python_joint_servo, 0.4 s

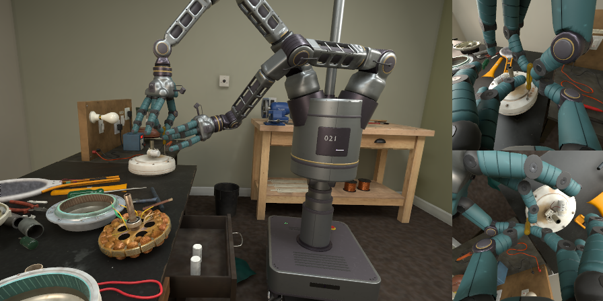R joints 46 25 -23 99 2 39 -48, 305 -808 331, -1 0 -100, 95 -32 -1, 11, tips 0 -22 230, 37 145 221, 0 18 233, -37 143 223. L joints -57 101 28 79 11 -64 47, 304 -792 291, 50 -83 -22, -86 -51 -1, 15, tips 0 27 232, 37 -124 232, 0 -16 234, -37 -124 232. Torso joints 156. Camera 1490 -344 496, -97 -13 -21, -14 99 4
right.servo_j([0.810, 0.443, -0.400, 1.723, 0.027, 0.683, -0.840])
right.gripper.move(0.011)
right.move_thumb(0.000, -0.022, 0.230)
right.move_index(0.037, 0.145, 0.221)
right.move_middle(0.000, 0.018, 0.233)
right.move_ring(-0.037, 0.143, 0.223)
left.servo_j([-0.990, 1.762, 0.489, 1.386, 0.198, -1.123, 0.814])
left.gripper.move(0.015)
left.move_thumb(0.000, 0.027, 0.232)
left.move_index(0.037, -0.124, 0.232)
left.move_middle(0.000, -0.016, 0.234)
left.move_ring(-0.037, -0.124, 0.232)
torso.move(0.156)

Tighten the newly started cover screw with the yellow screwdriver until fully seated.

right.servo_j([0.628, 0.493, -0.650, 1.730, 0.235, 0.689, -0.050])
right.gripper.move(0.000)
right.move_thumb(0.000, -0.014, 0.228)
right.move_index(0.037, 0.129, 0.230)
right.move_middle(0.000, 0.002, 0.227)
right.move_ring(-0.037, 0.132, 0.230)
left.servo_j([-0.989, 1.761, 0.491, 1.385, 0.198, -1.121, 0.815])
left.gripper.move(0.022)
left.move_thumb(0.000, 0.030, 0.232)
left.move_index(0.037, -0.133, 0.227)
left.move_middle(0.000, -0.021, 0.234)
left.move_ring(-0.037, -0.134, 0.227)
